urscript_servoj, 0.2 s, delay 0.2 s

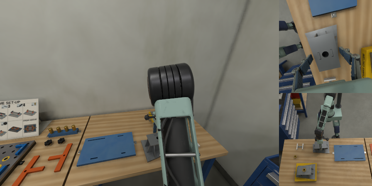R joints -2 25 -23 108 12 50 -117, 470 -136 951, 0 0 -100, 100 0 0, 106. Torso joints 340. Base. Camera 10 112 1510, 88 -23 -41, -25 -97 0
servoj([-0.0349, 0.4299, -0.4088, 1.8765, 0.2117, 0.8789, -2.0507])
rq_move(59)
set_torso([0.340])
set_base([0.000, 0.000, 0.0000])

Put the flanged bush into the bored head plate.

servoj([-0.0053, 0.4158, -0.4150, 1.8112, 0.1973, 0.9569, -2.0664])
rq_move(133)
